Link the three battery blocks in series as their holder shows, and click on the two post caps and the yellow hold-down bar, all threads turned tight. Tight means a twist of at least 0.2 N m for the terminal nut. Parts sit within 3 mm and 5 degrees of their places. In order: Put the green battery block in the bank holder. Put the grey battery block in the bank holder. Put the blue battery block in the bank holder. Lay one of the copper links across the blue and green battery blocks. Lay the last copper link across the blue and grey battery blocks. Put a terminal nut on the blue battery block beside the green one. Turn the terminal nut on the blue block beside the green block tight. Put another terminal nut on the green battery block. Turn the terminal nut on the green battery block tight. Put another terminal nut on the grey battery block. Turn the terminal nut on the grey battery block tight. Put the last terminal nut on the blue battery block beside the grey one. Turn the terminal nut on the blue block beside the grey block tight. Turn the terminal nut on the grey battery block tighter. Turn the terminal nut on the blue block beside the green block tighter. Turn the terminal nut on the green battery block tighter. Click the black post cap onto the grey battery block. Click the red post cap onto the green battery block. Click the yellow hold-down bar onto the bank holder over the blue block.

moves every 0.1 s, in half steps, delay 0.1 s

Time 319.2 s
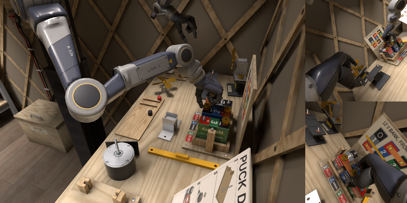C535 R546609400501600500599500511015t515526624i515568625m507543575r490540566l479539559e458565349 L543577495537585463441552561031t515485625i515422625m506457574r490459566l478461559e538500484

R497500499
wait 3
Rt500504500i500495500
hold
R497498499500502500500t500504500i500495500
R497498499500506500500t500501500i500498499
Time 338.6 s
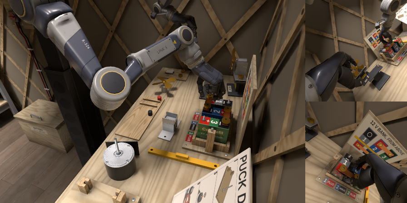C535 R549603408499600500597501475030t515525624i524570625m506569626r490540566l478539559e470562356 L543577495537585463441552561031t515485625i515422625m506457574r490459566l478461559e537500484

R508494529499444498500
R507496527500448500500
R507508519502462499500
R503516509502478499500
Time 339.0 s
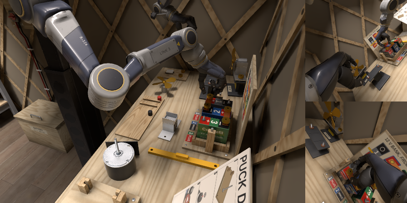C535 R552603415500600500599500516030t515525624i524570625m506569626r490540566l478539559e471559354 L543577495537585463441552561031t515485625i515422625m506457574r490459566l478461559e537500484

R499512503500490500500
R496504501
hold
hold
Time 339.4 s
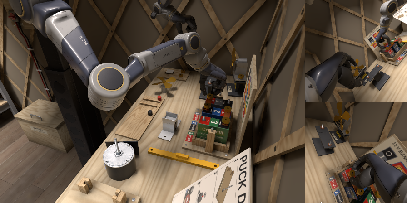C535 R552605416500600500597500523030t515525624i524570625m506569626r490540566l478539559e471560354 L543577495537585463441552561031t515485625i515422625m506457574r490459566l478461559e537500484

R497498499
hold
R497502499t501502500i500498500m500498499
R497512499t501508498i500496499m500495498r500500498l501500499
R497518499t500501500i500499500m500499500r500500499l501500500
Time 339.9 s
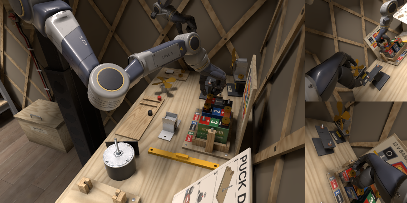C535 R552607416500600500597500523025t515527624i524568625m506567625r490540566l478539559e470560354 L543577495537585463441552561031t515485625i515422625m506457574r490459566l478461559e537500484

R497518499502498499500r500500501
R497512499t500496501m500502501r500500501l500500501
hold
hold
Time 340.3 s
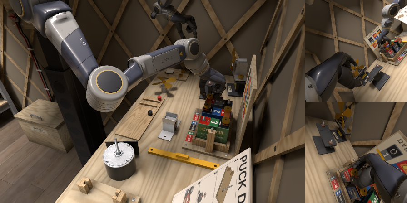C535 R552609416500600501597500523027t515525624i524568625m506568625r490540566l479539560e469561354 L543577495537585463441552561031t515485625i515422625m506457574r490459566l478461559e537500484

hold
R498500501t500505500i500495500m500495500
hold
R497498499500502500500i500495500m500495500
R497498499t500504500i500499500m500500499
Rt500504499i500497499m500497499
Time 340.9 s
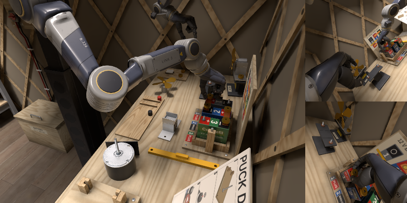C535 R552609416500600501597500523020t515529624i524564626m506564626r490540566l479539560e470561355 L543577495537585463441552561031t515485625i515422625m506457574r490459566l478461559e538500484

R497498499499506498500t501512496i499493498m500493497r500500497l500500498
R497498499500534500500t502520493i498489496m500489496l501500497e508506516
R498498501500566500500t502521492i498489496m499489495r500500497
R498498501500590500500i498488496m499488495r500500497l501501497e530512562
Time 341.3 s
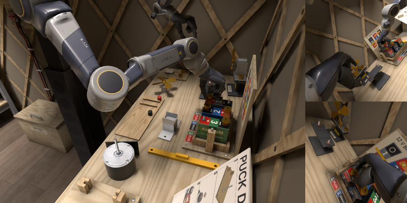C535 R552610416500600501600500505017t514531624i524563625m507563625r490540564l479539557e471563359 L543577495537585463441552561031t515485625i515422625m506457574r490459566l478461559e537500484

R497498499500602500500t506521493r500500497
R499498498500592500500i498490497r500500497l500500498
R498498501500572500500t511521493r500500497l500500498
R496498501500542500500
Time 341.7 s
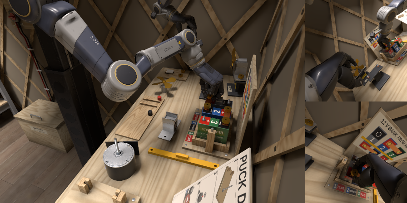C535 R552610416500600501580501441015t509532623i524561625m506563625r490540560l479540555e478564374 L543577495537585463441552561031t515485625i515422625m506457574r490459566l478461559e537500484

R496498499t512521493r500501497l500501498
R496498499500502500500
hold
Rt512522492r499501499l500501499
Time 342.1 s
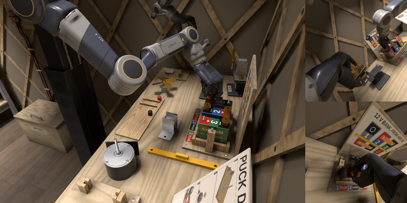C535 R552610416500600501573500431016t511531624i525561625m506563625r490541557l479541552e479564376 L543577495537585463441552561031t515485625i515422625m506457574r490459566l478461559e537500484

hold
Rt506511497i498495498m500494498
R497498499500498500500t499500500i500499500m500499500r501499500l500499501
R497498499500482500500t499498500i500501500m500501500e498496482
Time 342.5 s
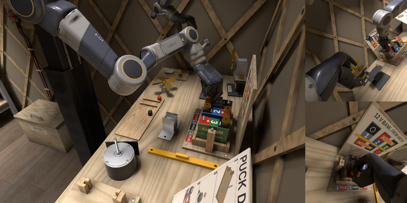C535 R552610416500600501573500432017t512531624i525562625m506564626r490542557l478542552e479564376 L543577495537585463441552561031t515485625i515422625m506457574r490459566l478461559e537500484

R497498497500458500500t500497500i500503500m500502500
R495498498500436500500t501497500i500504500m500503500
R495500498500420500500t500497500m500503500e465502434
R497500497502420499500t501498500i500503500r500500502l501500502
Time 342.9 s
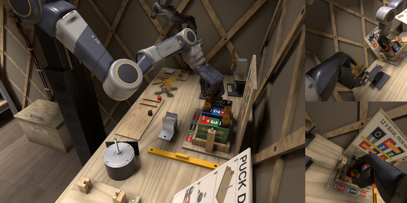C535 R552610416499600500593501464024t511527624i525565625m506567626r491541557l478540552e474564364 L543577495537585463441552561031t515485625i515422625m506457574r490459566l478461559e537500484

R499498496501430497500t502499500r500500504
R499496498499452498500i499502500r500499504l500500502
R498496501500480500500t502499500r499500505l500500502
Rr499500504
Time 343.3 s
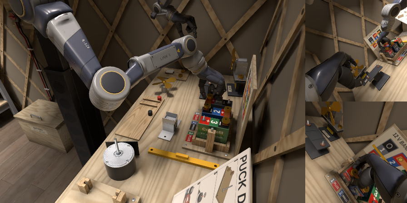C535 R552609416500600500600500507027t513526624i524568625m506568626r491540561l478540555e470563357 L543577495537585463441552561031t515485625i515422625m506457574r490459566l478461559e538500484

Rr499501503l500500502
R497500499r500500502
Rt501503500i500496500m500494499r500500502l501499503
hold
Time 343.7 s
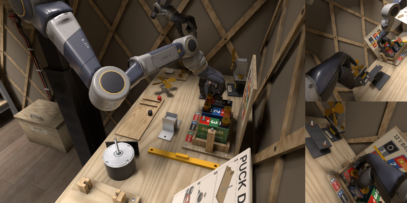C535 R552609416500600500600500507028t514525624i524568625m506568626r490540565l478540557e470563357 L543577495537585463441552561031t515485625i515422625m506457574r490459566l478461559e538500484

Rt501503501i500495500m500495500
Rt500503500i500495500m500501500
Rt500503500i500495500m500501500
Rt500501500i499499500m500499500
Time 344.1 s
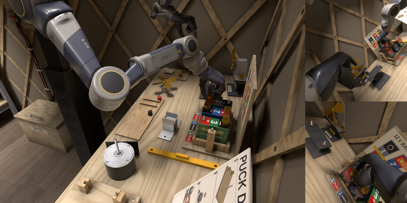C535 R552609416500600501600500507020t515529624i524563626m506564625r490540566l479539559e470563357 L543577495537585463441552561031t515485625i515422625m506457574r490459566l478461559e538500484

R496500499500516500500t501510497i499496498m500494498r500500499l500500499e506500506
R496500499500544500500t502519494i498491496m500489496r500500497l500500497
R496498499500566500500t503524491i498487495m500487494
R497498499500582500500t504516495i498491497m500490496r500500497l501500498e534502560
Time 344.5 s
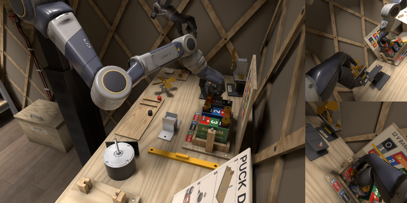C535 R552610416500600501599500485017t513531623i524562625m506564625r490540564l479539557e472565363 L543577495537585463441552561031t515485625i515422625m506457574r490459566l478461559e537500484

R497498499500582500500t506517495m499489496r500500497l501501498
R497498497498572501500t510520494i498491497m499486495l500501498
R496498499500550500500t511523492i498489496m499487494r500500497l500500498
R496498499500522500500r500500497l500500498
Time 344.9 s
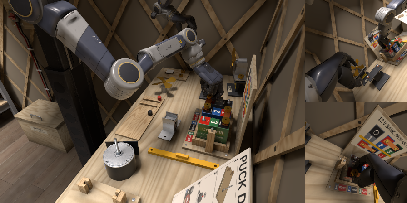C535 R552610416500600501576500435016t511532623i524561625m507564626r490540561l479540554e479564375 L543577495537585463441552561031t515485625i515422625m506457574r490459566l478461559e537500484

Rt510522492m498486494l500501498
Rr500501497l500501498
hold
Rt505511497i498494498m501493497r500500499
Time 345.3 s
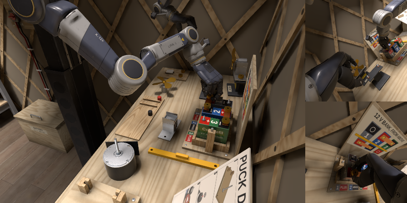C535 R552610416500600501573500431015t511532623i525561625m505563625r490540558l479541552e479564376 L543577495537585463441552561031t515485625i515422625m506457574r490459566l478461559e537500484

R497498499500498500500t499500500i500499500m501501500r500499502l500500501
R497498499500482500500t499498500i500501500m501502500
R497498497500456500500t500497500i500502500m500503500r500500501e482502460
R497500497500434500500t501497500i500504500m500504500
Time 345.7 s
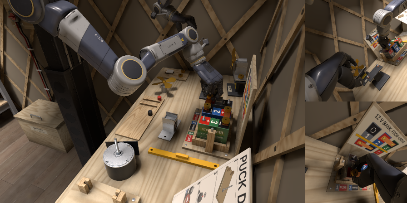C535 R552610416500600500580500439019t510530624i525563625m506566626r490540559l478541552e477564371 L543577495536585463441552561031t515485625i515422625m506457574r490459566l478461559e537500484

R497500497500420500500e466502433
R495498498502420499500
R497496497501430497500t502498500i499501500r500500503l501498503
R497498499499452498500t503498500i499501500r500500504e486488467
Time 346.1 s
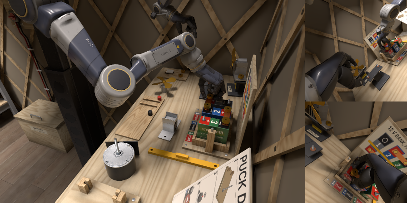C535 R552610416500600501600500492025t511528624i525566625m506569626r490540559l478541553e470564359 L543577495537585463441552561031t515485625i515422625m506457574r490459566l478461559e537500484

R498498501t503498501m500499500r500499503l500499502
R498498501502496499500r500500502l500500502
Ri499501500r500500502
Rl500500502
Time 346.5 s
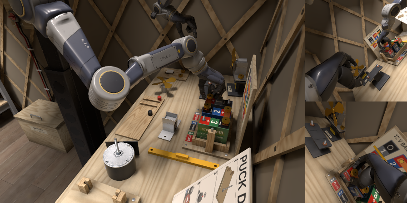C535 R552609416500600501600500508028t514525624i524567625m506568626r490540563l479539556e470563357 L543577495537585463441552561031t515485625i515422625m506457574r490459566l478461559e537500484

Rt501506500i500496501m500494500r500501503l500500503
Ri500496501
Rt500506500i500495500m500494500
Rt500505500i500493499m500499499
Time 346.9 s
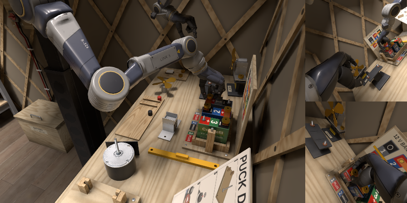C535 R552609416500600501600499508019t515530625i524564626m506564626r490541566l478539559e470563357 L543577495537585463441552561031t515485625i515422625m506457574r490459566l478461559e537500484

Rt500506498i499495499m500496498
R497500499498502501500t502517494i498491497m500491496r500500497l500500498
R497500499500516500500t502520492i498490496m500489495l501500497
R497498499500542500500t502519493
R498498501500566500500t502520494i499489497m499489496r499500497l501501497e525506547
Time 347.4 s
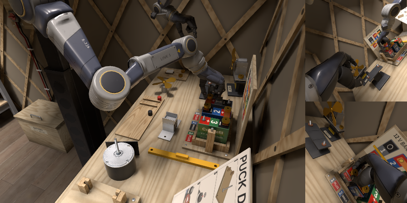C535 R552610416500600501600500498016t514532624i524563625m506563625r491541564l479539557e471564360 L543577495537585463441552561031t515485625i515422625m506457574r490459566l478461559e537500484

R498498501500582500500t504522492i498488496m499487495
R497498499500584500500t508525491m499485494r500500497l500500498
R497498499500572500500t511527489i497488496m500484493r500501497l500500498
R496496499500548500500t514527489l500500498e527488541
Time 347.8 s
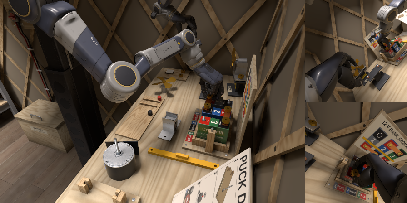C535 R552610416500600501582500443014t508533623i525561625m506563625r490540560l479540554e478565374 L543577495537585463441552561031t515485625i515422625m506457574r490459566l478461559e538500484

R496496501500522500500i496487495r500501497l500501498
Rt515527490i496486495m498484493l500501498
hold
Rt514527489r500501498l500501499
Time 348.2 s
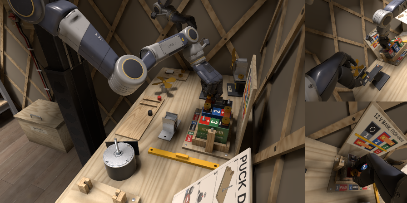C535 R552610416500600501573500431015t510533624i524561625m506564626r490542557l478541552e479563376 L543577495536585463441552561031t515485625i515422625m506457574r490459566l478461559e537500484

Rt507514496i498493498m500492497r500501500
R497498499t499500500i500499500m501500500r500500501l500500501
Rt499498500i500501500m501501500
Rt499498500i500503500m501502500
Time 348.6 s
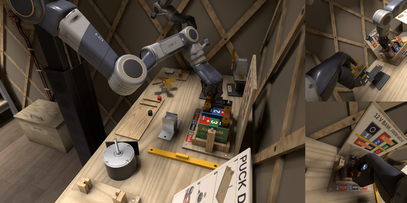C535 R552609416500600501573500431018t509531624i525563626m507565626r490542557l478541552e479563376 L543577495537585463441552561031t515485625i515422625m506457574r490459566l478461559e537500484

Rt500497499i500504499m500503499
Rt502493500i499506499m500506499r500499502l500499501
Rt504494501i499505500r500498503l500500503
Rt504497501i499503500m500501500r500497504l501498505
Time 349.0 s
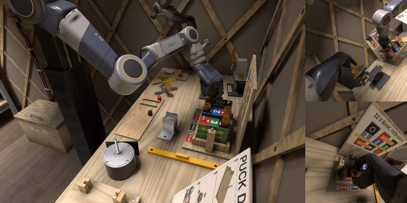C535 R552609416500600501572500431030t511525624i524569625m507571625r490541559l478541553e479563376 L543577495537585463441552561031t515485625i515422625m506457574r490459566l478461559e537500484

Rt503499500r500498503l501499503
Rt502500500r500500502l500500502
R499490496500496500500r500500502l500500502
R500472494498488501500
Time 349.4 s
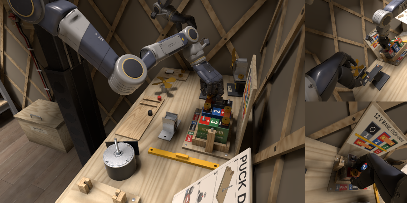C535 R552609416500600501573500432031t514524624i524570625m507570625r490539563l478540557e479563375 L543577495537585463441552561031t515485625i515422625m506457574r490459566l478461559e537500484

R502468489496472501500r500500502
R504480482495452504500l500500501
R507490477495440504500r500501501e483494445
R509494476494436502500r500501502e480490443
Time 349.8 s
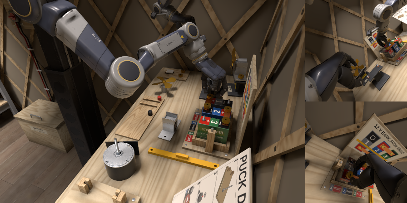C535 R554604412498600497591500459031t514524624i524570625m507570625r490539565l478540559e477562367 L543577495537585463441552561031t515485625i515422625m506457574r490459566l478461559e537500484

R509496476492436501500e480490448
R507498478492436501500e479490452
R507496478494436500500e480486454
R509496476493436498500e482482455
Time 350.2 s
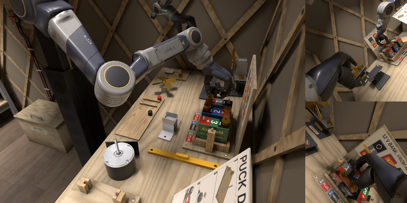C535 R556604407500600490600500507031t514524624i524570625m507570625r490540566l478540559e473559356 L543577495537585463441552561031t515485625i515422625m506457574r490459566l478461559e537500484

R507496477492436496500e486478460
R506496475492436496500e489476463
R506496475492436496500e493474468
R507498477494436496500e498476475
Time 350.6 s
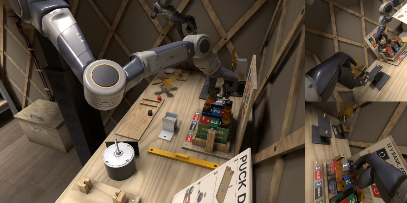C535 R559603402509599487585500553031t514524624i524570625m507570625r490540566l478540559e470554347 L543577495537585463441552561031t515485625i515422625m506457574r490459566l478461559e537500484

R507496477494436494500
R506496475495436493500
R507496477495436493500
R507498477497436492500
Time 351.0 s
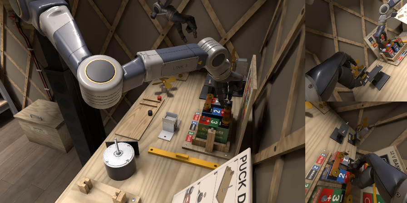C535 R561603396519598489550500587031t514524624i524570625m507570625r490540566l478540559e471551345 L543577495537585463441552561031t515485625i515422625m506457574r490459566l478461559e537500484

R504504482497446492500
R502514487498462494500
R500516494499478498500
hold
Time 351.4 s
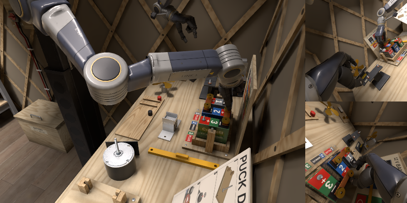C535 R563605393525597495522499598031t514524624i524570625m507570625r490540566l478540559e474551348 L543577495537585463441552561031t515485625i515422625m506457574r490459566l478461559e537500484

hold
R496500499
hold
hold
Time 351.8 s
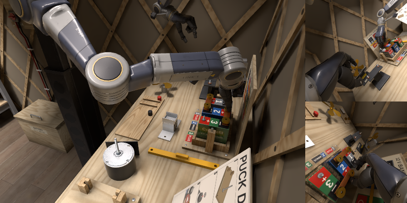C535 R563605394525597495521499598031t514524624i524570625m507570625r490540566l478540559e474551349 L543577495537585463441552561031t515485625i515422625m506457574r490459566l478461559e537500484

R497506499t501500500i500501500
R497514499t501507499i500498500m499496499r500500499l501500500
R497516499497500499500t500501500i500498500m500499500
R495514498t501509498i499496499m500495498
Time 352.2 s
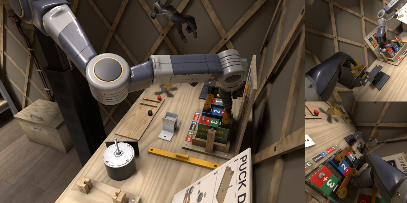C535 R563608393525597494521500598025t515527624i524568625m506567625r490540566l479540559e474552349 L543577495537585463441552561031t515485625i515422625m506457574r490459566l478461559e537500484

R496510499t500498500i500500501m500501500
Rt500497501i500501501
Rm500502501
hold
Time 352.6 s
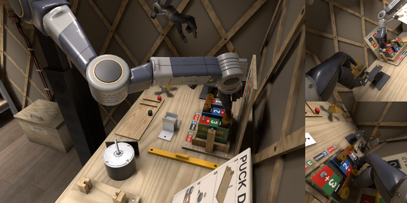C535 R562610393525597494521500598028t515525625i523568626m506568625r490540566l479540559e473553350 L543577495537585463441552561031t515485625i515422625m506457574r490459566l478461559e537500484

hold
hold
hold
R496496501
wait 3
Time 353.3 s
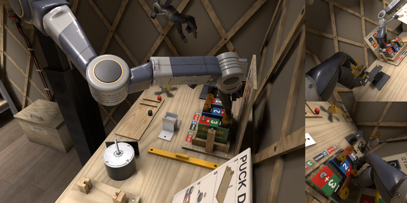C535 R562609393525597494521500598028t515525625i523568626m506569625r490540566l479540559e473553350 L543577495537585463441552561031t515485625i515422625m506457574r490459566l478461559e537500484

Rt500507500i500494500m500495500
R499500498
Rt500506500i500493500m500495500
R497498499t500501500i500497500m500499500
Rt501509497i499494498m500496498
R497500499500506500500t502518494i499490497m499492497r500500497l500500498e501494497
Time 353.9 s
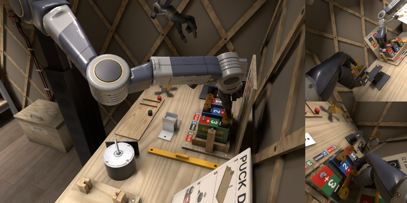C535 R563609393525597494521500598020t515530625i524564626m506565626r490540566l479540559e473553350 L543577495537585463441552561031t515485625i515422625m506457574r490459566l478461559e537500484

R497500499500534500500t502524491i498487495m499489495e487500486
R496500501500564500500r500500497l500500497e471516483
R497500503500576500500i497487496m500489496r500500497e469540502
R501498504500578500500t507523492l501500498e472556529
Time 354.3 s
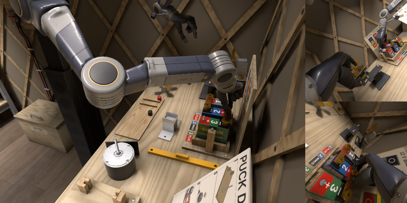C535 R562610394522597486551501586016t511532624i524562625m506565625r491540562l479540556e468557348 L543577495537585463441552561031t515485625i515422625m506457574r490459566l478461559e537500484

R503498501499578498500i498490497m500487495r500500497l501501498e484552539
R504498499499576498500
R503498497499566498500t508523492r499500497l500500498
R502496495499538498500
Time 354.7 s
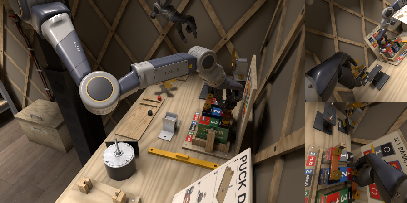C535 R562609395511597477589500545016t512532624i524560625m507565625r491540559l479541554e466565356 L543577495537585463441552561031t515485625i515422625m506457574r490459566l478461559e537500484

Ri498493497r500501498l500500498
hold
hold
R501498491497498499500t503515495i499496498m499491496
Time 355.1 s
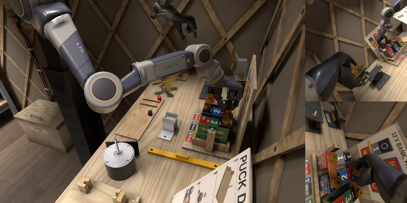C535 R562609395509597477593500536014t515532624i524559624m507565625r491541557l479540552e466566356 L543577495537585463441552561031t515485625i515422625m506457574r490459566l478461559e537500484

R499498492497492499500t501504499i500499500m500498499
R499498492500470500500t500499500i500501500m500501500r500499500
R499498490500446500500t500498500i500502500m500502500
R497500491498430501500t499497500i500503500m500504500l500500501
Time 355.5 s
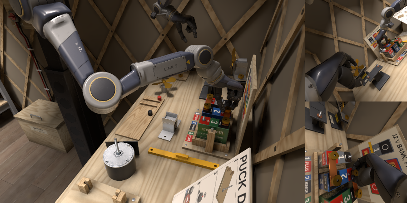C535 R562609395513597478586500551018t516530625i525561625m507566626r491540557l479540552e466564353 L543577495537585463441552561031t515485625i515422625m506457574r490459566l478461559e537500484

R497500491498424501500t499495500i500505500m500505500r500500501
R497498492500428500500i499505500m500502500r500499502l500498502
R496496495502436499500i499505500m499499500r499501505l500499505
R496496499502456499500i498503500r500500504
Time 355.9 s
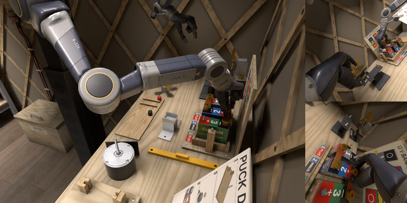C535 R563609393522597486548501587028t515526625i524567625m507570626r491539559l479539554e469559351 L543577495537585463441552561031t515485625i515422625m506457574r490459566l478461559e537500484

R498496501502482499500
Ri500499501m500499500r500501503l500500502
Rr499501504
Rt500502500i501499500m500498500l501500502
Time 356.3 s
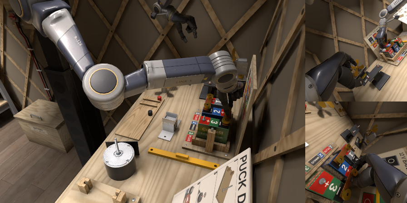C535 R563609393524597491536500593029t515525625i523569626m506569625r490540564l478539558e470558351 L543577495537585463441552561031t515485625i515422625m506457574r490459566l478461559e537500484

R498500501t500506500i500493500m500495500r500500502
R498502501m500495500
Rt500505500i500494500m500495500
R496500499t500500499i500499500m500494500
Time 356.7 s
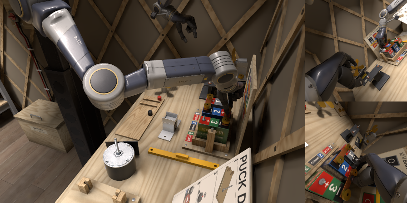C535 R563609394524597491536500593020t515529625i524564626m506564626r490540566l479539559e470558351 L543577495537585463441552561031t515485625i515422625m506457574r490459566l478461559e537500484

Rt501508497i499494498m500497498r500500499
R497500499500502500500t502518494i498490496m500493496r500500497l500500498
R496500499500522500500t503525491i498487495m500490494
R496498501500548500500t502520494i498489497m500492497r500500497l501500497e483506489
R498498501500566500500t503519495i498491498r500500497
